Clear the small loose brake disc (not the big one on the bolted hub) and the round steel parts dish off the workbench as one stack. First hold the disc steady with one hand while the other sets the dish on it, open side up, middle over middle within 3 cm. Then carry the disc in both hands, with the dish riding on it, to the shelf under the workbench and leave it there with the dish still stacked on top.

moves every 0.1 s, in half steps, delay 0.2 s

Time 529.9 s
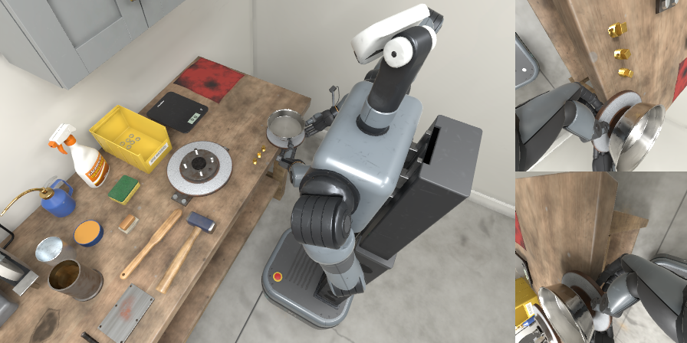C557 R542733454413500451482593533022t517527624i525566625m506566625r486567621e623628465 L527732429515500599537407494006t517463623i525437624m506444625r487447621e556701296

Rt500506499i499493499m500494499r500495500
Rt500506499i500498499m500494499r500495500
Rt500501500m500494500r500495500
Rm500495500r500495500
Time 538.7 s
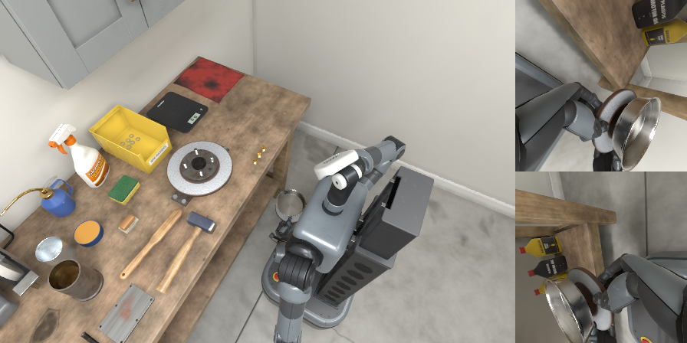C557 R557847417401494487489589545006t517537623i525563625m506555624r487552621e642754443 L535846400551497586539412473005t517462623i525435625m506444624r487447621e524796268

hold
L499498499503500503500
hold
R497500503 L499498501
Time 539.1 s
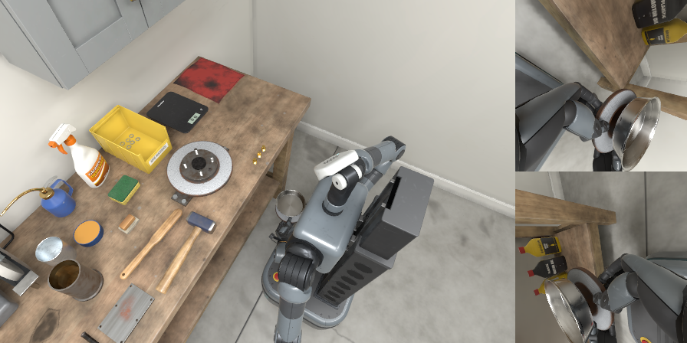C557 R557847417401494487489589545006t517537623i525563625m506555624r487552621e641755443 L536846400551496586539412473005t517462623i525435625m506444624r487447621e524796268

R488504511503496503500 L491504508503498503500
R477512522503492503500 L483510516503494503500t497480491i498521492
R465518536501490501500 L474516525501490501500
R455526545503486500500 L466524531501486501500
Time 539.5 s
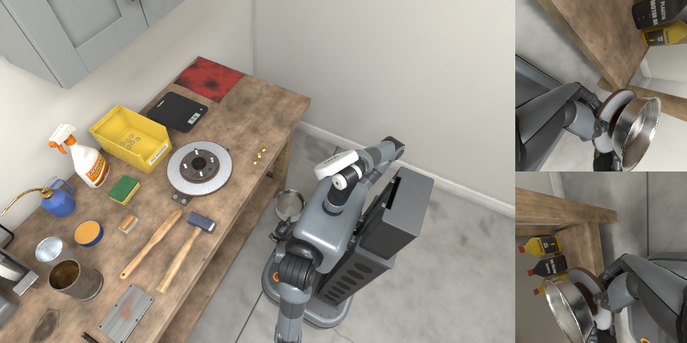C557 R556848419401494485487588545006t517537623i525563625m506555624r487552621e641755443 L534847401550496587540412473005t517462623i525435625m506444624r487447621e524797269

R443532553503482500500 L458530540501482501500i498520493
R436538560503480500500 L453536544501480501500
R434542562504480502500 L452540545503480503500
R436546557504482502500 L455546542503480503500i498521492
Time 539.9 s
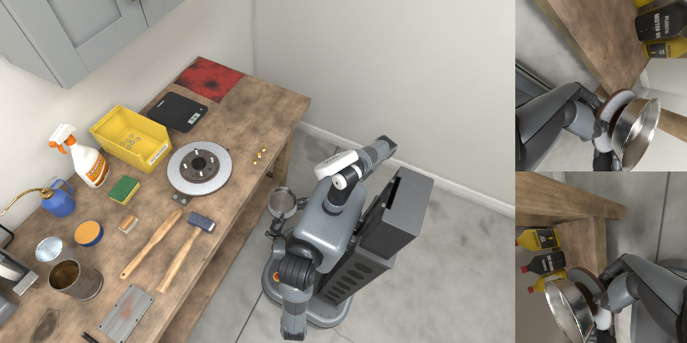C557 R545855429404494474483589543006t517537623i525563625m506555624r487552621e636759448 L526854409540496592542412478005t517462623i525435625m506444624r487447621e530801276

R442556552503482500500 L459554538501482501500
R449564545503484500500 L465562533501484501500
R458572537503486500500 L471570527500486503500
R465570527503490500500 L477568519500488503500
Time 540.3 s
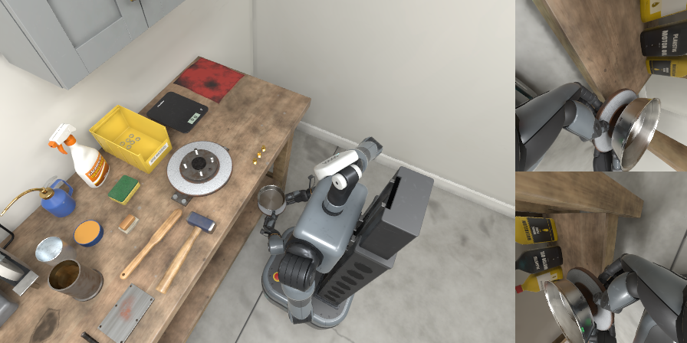C557 R532867440408494461477588540006t517537623i525563625m506555624r487552621e625769453 L516866418527496596545412484005t517462623i525435625m506444624r487447621e538805290

R475552518503492500500 L486550511501492501500
R484536512504494502500 L490536507503494503500
R484540512504496502500 L490538510501494504500i498520493
R483544514504496502500t498522491i498477491 L491542508500494503500i498521492
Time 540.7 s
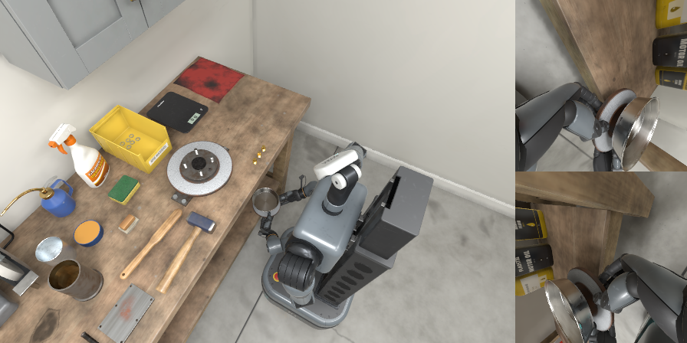C557 R525881445412494453474589538006t517537623i525563625m506555624r487552621e611780455 L511879421519495598545412487005t517462623i525435625m506444624r487447621e540807304

R488526508 L493524504
Ri498478492
Lt496481492i498520493
R501496501501500501500 Li498521492
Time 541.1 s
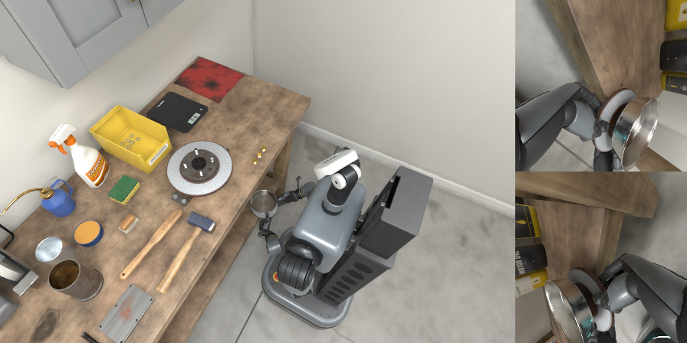C557 R522888447413494451473588538006t517537623i525563625m506554624r487552621e602787453 L509887423516496599546412489005t517462623i525435625m506444624r487447621e539807313

Ri498477491
hold
R499496501t498519493i498480492m500494497 Lt496484493i499518494m500508496
R494496503503500500500t497515494i499482493m500495497 L494496503500500500500t496487495i499516495m500507497
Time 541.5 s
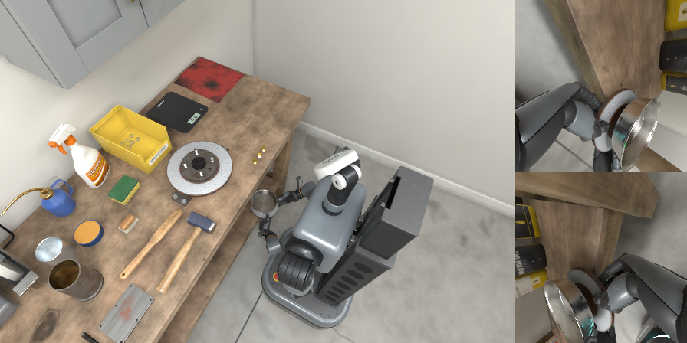C557 R523888447413494451473589538006t517537623i525563625m506555624r487552621e602787453 L509887423516496599546412489005t517462623i525435625m506444624r487447621e539807313

R493498504500500497500t498512495i499484494m500496498 L490500504500500497500t497490496i499514495m500506497
R493502504499500496500t498511496i499485495 L490502504499500496500t497492497i499513496m500505498
R494506503497500494500t498510497i499486496m500497499 L496506501496500496500t497492497i499512496
R497504503499500493500t497509497i499487496 L497506500497500494500t497493498i499512497
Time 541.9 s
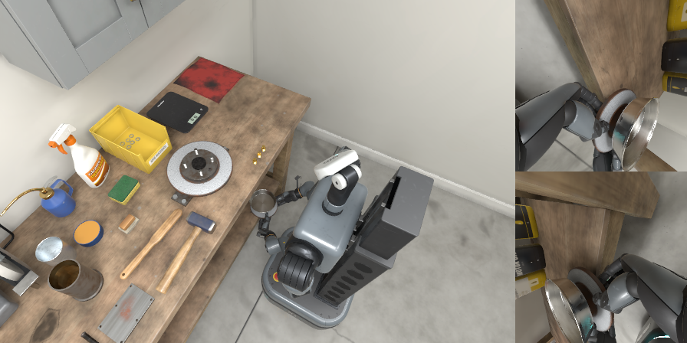C557 R522889448413496451475590537006t517536623i525563625m506554624r487552621e602786453 L508887424515496599544411490006t517462623i525435625m506444624r487447621e538807314

R500504500497500491500 L499504499496500493500i499511497
R501504499497500494500t498508497i499488496 L499502499497500494500t498494498m500505498
R501502499499500496500 L500500500499500496500
Rt498507498 Li499510497
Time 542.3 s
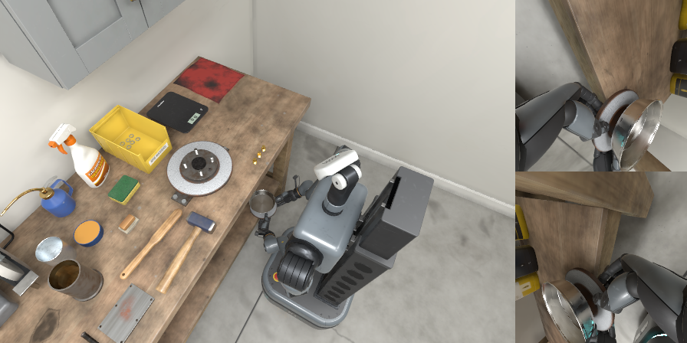C557 R521890448413500451481592534006t517536623i525563625m506555624r487552621e600786454 L507889424515499599539408493007t517462623i525435625m506443625r487447621e535807314

hold
Rt499507498 Lt499495498
hold
R500500500499500501500t499505499i499493498m500498499 L500500500499500499500t499497499i500507498m500504498
R500502500t500501500i500498500m500499500 L500504500t500499500i500502500m500501500
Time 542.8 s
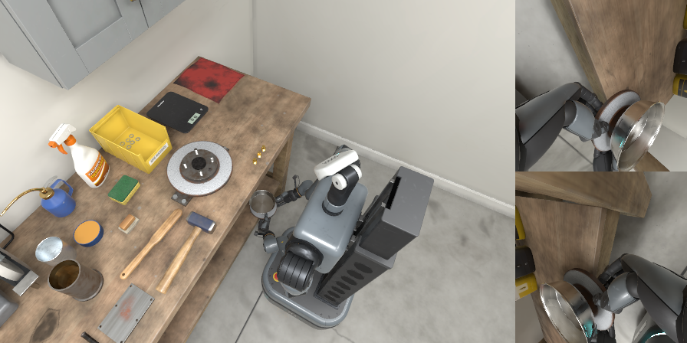C557 R521891448413501451482593533007t517536623i525562625m506555624r487552621e600785455 L507890424515499599537407494007t516462623i525435625m506443625r487447621e534808314

R500504500t500499500i500501500m500501500r500501500 L501504499t500501500i500499500m500499500r500499500
Rt500499500i500502500m500502500r500502500 L501504499t500501500i500498500m500498500r500498500
R504502502t499499500i500503500m500503500r500503500 Lt500501500i500497500m500497500r500497500
R520502509t500498499i500503500m500503500r500503500 Lt500502500i500497500m500497500r500497500
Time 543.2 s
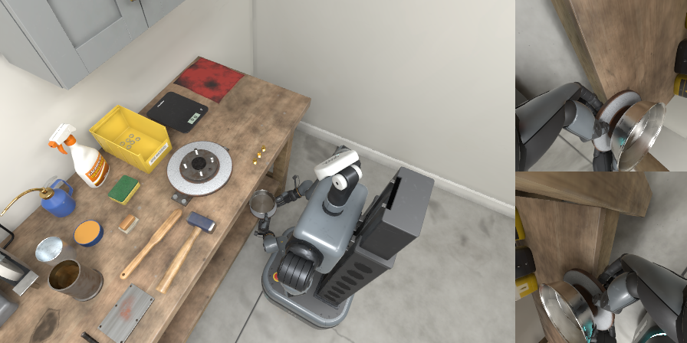C557 R521891448413500451481593533009t517534624i525563625m506556625r487553621e599786454 L507890424515499599537407494009t517464623i525435625m506442625r487446621e534807314

R536500512500500497500 Lt500505500i500497500m500493500r499493500
R548494507500502489500t500499499i500500499 Lt500506500i500499500r499491500
R547490494498504480500i499494499m500501500r500505500 Lt500505500i500502500m500497500
R536486480498506474500t500503500i500496500m500500499 Lt500502500i500503500
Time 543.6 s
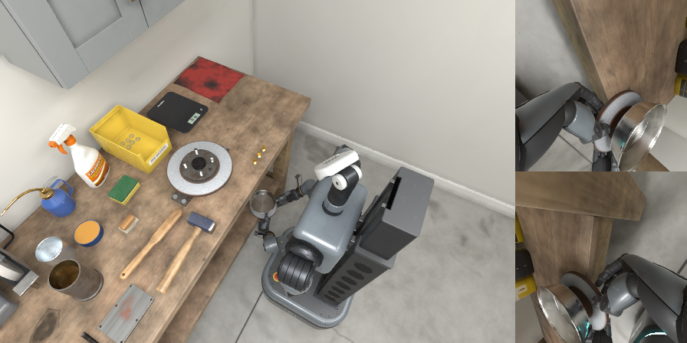C557 R525892450413501451482593533015t517531623i525566625m506559625r487556621e601785455 L507890424515500599537407494016t517467623i525432625m506438625r486442621e534807314

R518486467498506472500t500499501i500500501m500499500r500501500 Li500503500
R500488453498504477500t500503500i500497500
R489490447498502483500t500502499i500497499
R486492447498502483500t500501500i500497499m500499500r500499500e576546374
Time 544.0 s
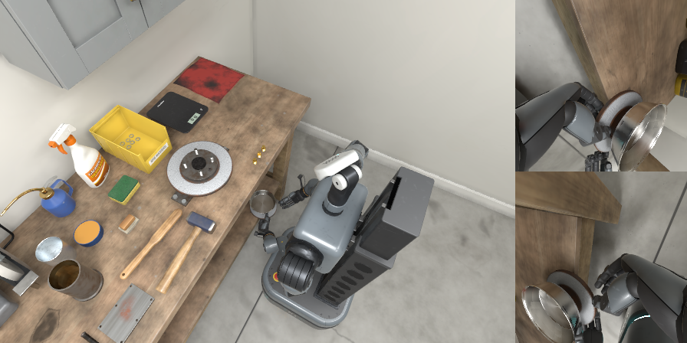C557 R532890445412518455503595532013t517532623i525563625m506559624r486559621e612778456 L507891424515500599537407494020t517471623i525434625m506435625r486435621e534808314

R486494450501504480500m500500499r500499500e554548364
R488496461502504484500t500503500i500498500m500499500r500499500e526538388
R492498480502504493500t501507498i500496499m500498499e510526420
Rt501509497i500495498m500497499e502518443
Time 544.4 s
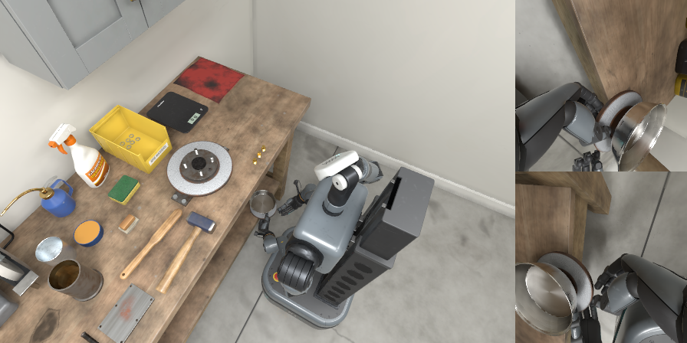C557 R530889433415529457516594531009t517533623i525559624m506558624r486557621e627786432 L507891424515500599537407494020t517471623i525435625m506435625r486435621e534808314

Rt500501501i500499501m500499501e497516448
Rt499498501i500502501m500501501e495518445
R499500496t499496502i500502501m500499501r500498500e492518442
R492498483500500494500t500502501i500496500m500495500r500495500e489516442
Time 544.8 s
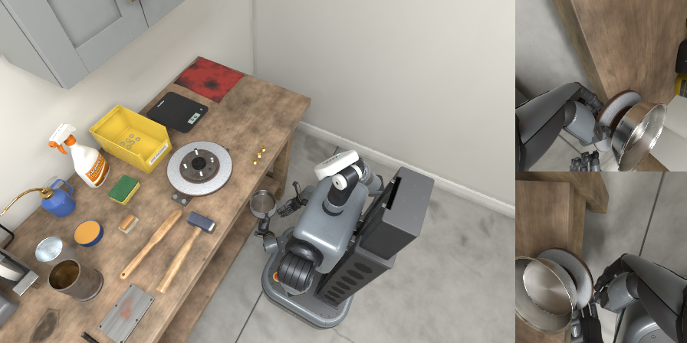C557 R530889432415531458518593531001t517539622i524556624m506556624r487557621e628790418 L507891424515500599537407494020t517471623i525435625m506435625r486435621e534807314

R488498473500502492500i500496501e485512443 L500500497
R485498484500502494500t500505500i500495500r500496500e486510464 L500500489
R483500502t500503499i500498499 L499498479
R477500513t500507498i500496498m500498499r500499500 L498500469
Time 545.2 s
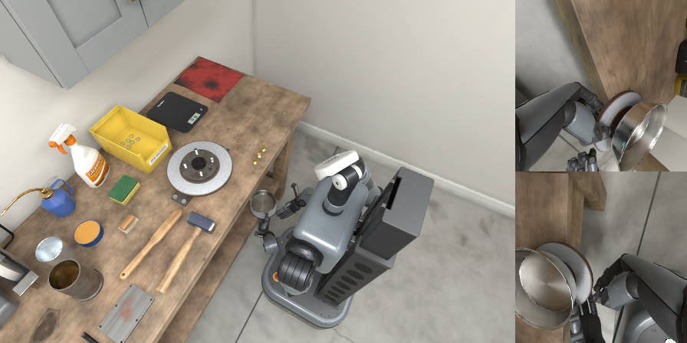C557 R528889428416534458522593530000t517540624i524554625m506552625r487553621e625794405 L507891423515500599537407494020t517471623i525435625m506435625r486435621e534807314

R468498516t500505498i500498499 L497500462
R457494524i500499500 L498500458
R450496528t501504499m500499500 L500500459
R447496528 L498500466
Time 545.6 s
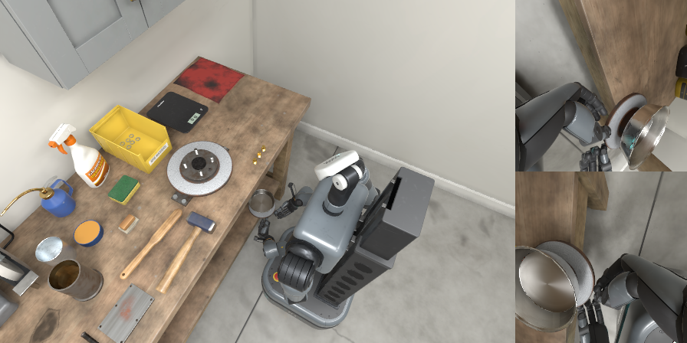C557 R524889430416535458523592530000t516541623i524552624m506551624r487551621e622796405 L507890416515500599537407494020t517471623i525435625m506435625r486435621e534808308

R451496527 L497500476
R460496521 L499500487
R465496519
R465496519
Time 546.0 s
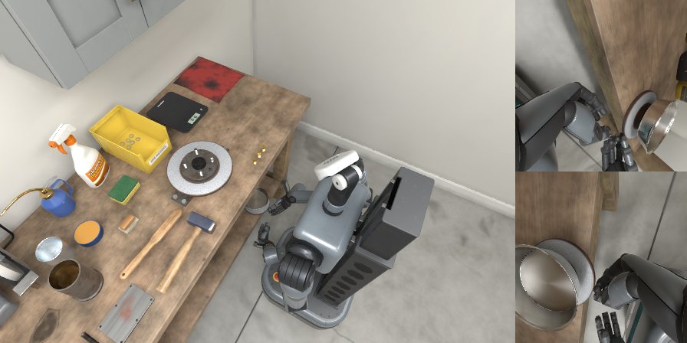C557 R515889435416535458523593530000t516541624i524552624m506551625r487551621e616799408 L506890409515500599537407494020t517471623i525435625m506435625r486435621e534807301

R463494521
R473496515
R484496509t501503499
Ri500499500
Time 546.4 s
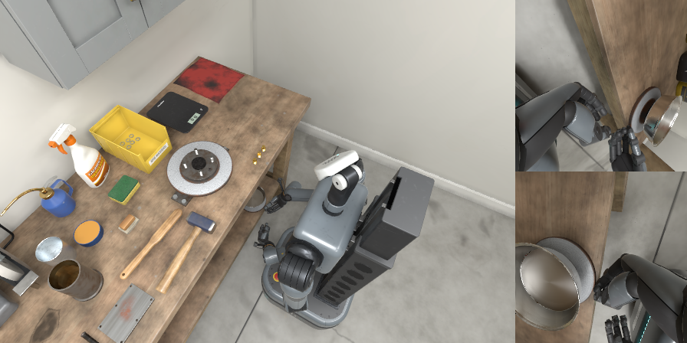C557 R510889437416535458523593530000t516541624i524552624m506551625r487551621e611801410 L507890409515500599537407494020t517471623i525435625m506435625r486435621e534807300

hold
hold
hold
hold
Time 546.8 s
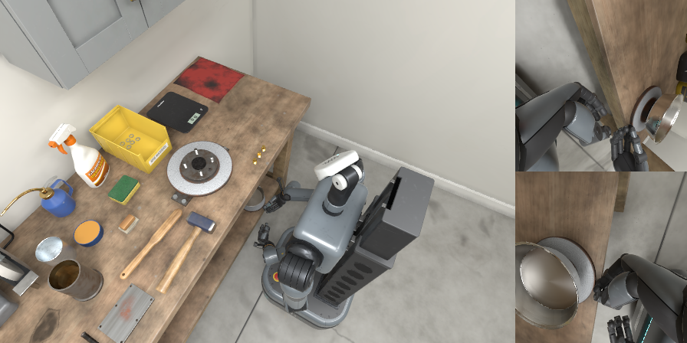C557 R509889438416535458523593530000t516541624i524552625m506551625r487551621e610802411 L507890409515500599537407494020t517471623i525435625m506435625r486435621e533807300

hold
hold
hold
hold
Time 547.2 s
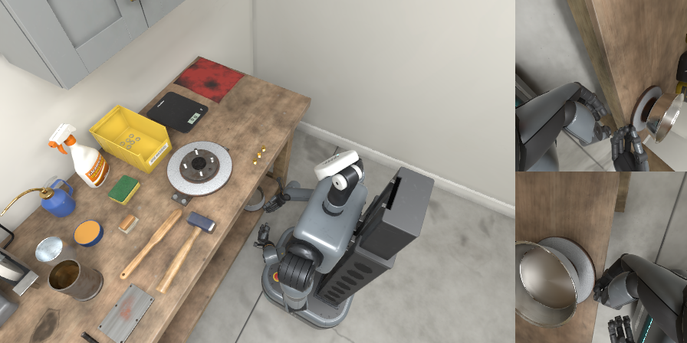C557 R509889438416534459523593530000t516541624i524552625m506551625r487551621e610802411 L507890409515500599537407494020t517471623i525435625m506435625r486435621e533807300

hold
R499498501
Ri500499499
Rt501504499
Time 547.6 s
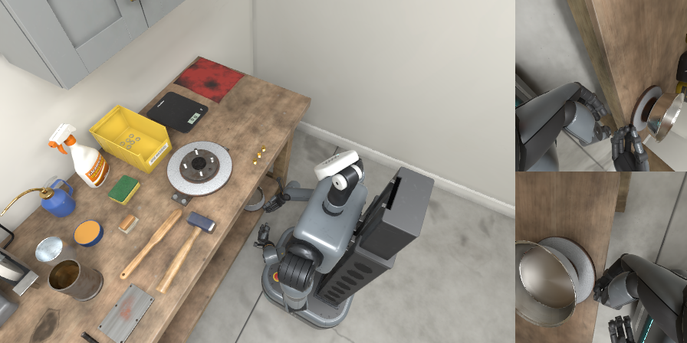C557 R509889438416534459523593530000t517541624i524552625m506551625r487551621e610802411 L507890409515500599537407494020t517471623i525435625m506435625r486435621e533807300

Lt500502500i500499500m500498500r500498500
R514494492t501502499i500500499m500501500r500502500 L500490494i500498500
R533486485t500501500i500501500m500502500 L500478486i500499500
R553468492t500493500i501506500m500508500r499508500 L501464477t500504500i500496500m500496500r500496500
R563450506t500496500i500503501m500503500r500503500e568462499 L504454472t500501500i500499500m500499500r500499500
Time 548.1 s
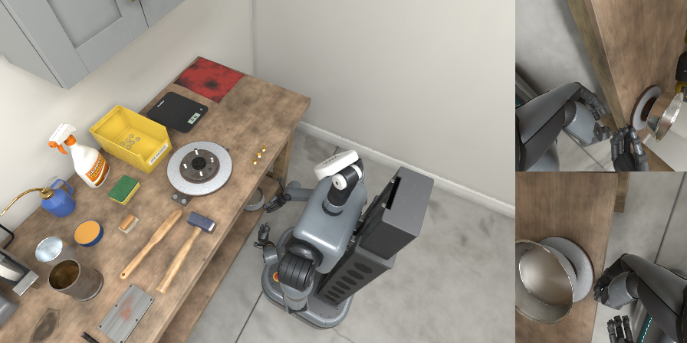C557 R510888438416534459523593530000t517541623i524553624m506551625r487552621e611802410 L507890409515500599537407494022t517473623i525434625m506434625r486433621e534807299

R566438518t500493500i501506500m500507500r499507500 L504450469t500506500i501494500m500494500r499494500
R561436525t500498500i500501500m500502500r500502500 L504450469t500501500i500499500m500499500r500499500
R552444526t500493500i501506500m500507500r499507500 L504456475t500506500i501494500m500494500r499494500
R539456521t500491500i501509500m500509500r499509500 L503466480t500505500
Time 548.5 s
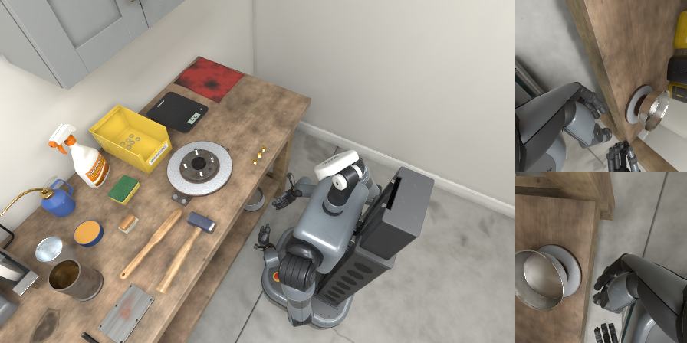C557 R524876439416535459523592531007t517535623i525559624m506558625r486559621e625794409 L507879402515500599537407495031t517477623i526429625m506429625r485429621e537805288

R522476512 L503480489
R508492503t500495500
L500498500
hold
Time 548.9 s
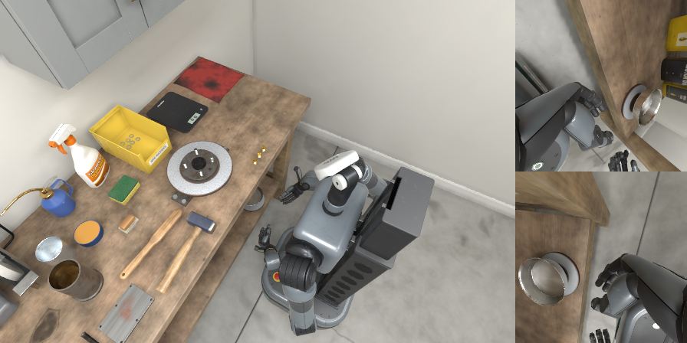C557 R531869443416534459523592531024t517527623i525567624m506567625r486568621e633787410 L508873399515500599537407495040t517482623i526425625m506425625r485424621e539802281

R499500501
hold
hold
hold
hold
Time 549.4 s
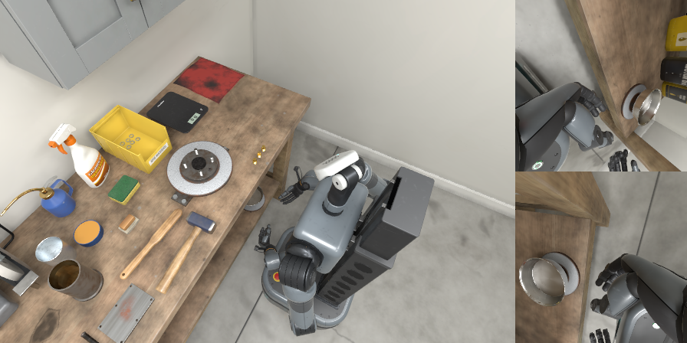C557 R531869443416534459523593531026t516526623i525568624m506568625r486568621e633787410 L508873399515500599537407494041t517482623i526425625m506425625r485424621e538802281

hold
hold
hold
hold
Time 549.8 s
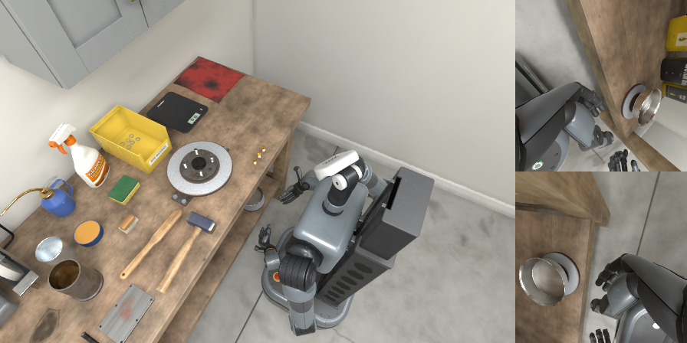C557 R531869443416534459523593531026t516526623i525568624m506568625r486568621e633787410 L508873399515500599537407494041t517482623i526425625m506425625r485424621e538802281

hold
hold
hold
hold
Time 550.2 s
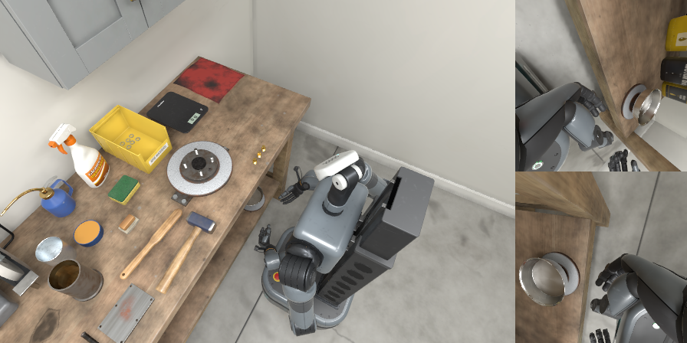C557 R531869443416534459523593531026t516526623i525568624m506568625r486568621e633787410 L508873399515500599537407494041t517482623i526425625m506425625r485424621e538802281

done
